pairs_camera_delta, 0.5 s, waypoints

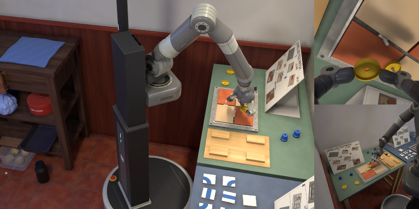R 474 23 2054, 19 64 75, -35 -67 66, 38, tips 0 -31 158, 30 98 175, 0 30 161, -30 98 175. Base. Camera 1390, 1 -78 -63

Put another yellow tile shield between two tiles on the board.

position x=-44 y=-2 z=+32 rotation rx=+0.3 ry=+0.1 rz=+0.8 grip=-15 thumb thumb_x=+0 thumb_y=+2 thumb_z=-1 index index_x=+0 index_y=+3 index_z=-1 middle middle_x=+0 middle_y=-4 middle_z=-2 ring ring_x=+0 ring_y=+3 ring_z=-2 | base forward=+0 left=+0 turn_left=+0.0
